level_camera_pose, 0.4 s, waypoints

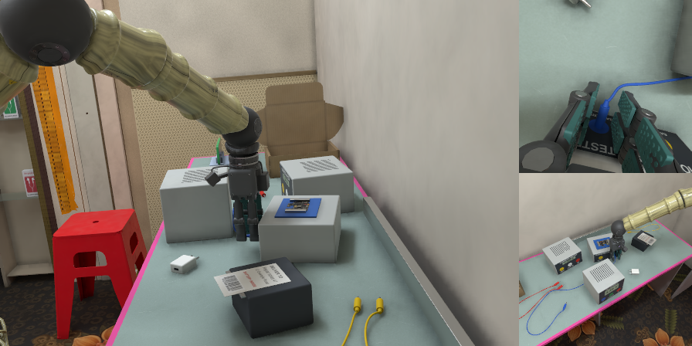R -54 429 1077, 0 100 0, 19 0 98, 28. Base. Camera 1244, -2 27 96, 100 8 0
R486607519500600500519500598028 B500500500

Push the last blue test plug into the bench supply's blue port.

R476575530522597507527487595028
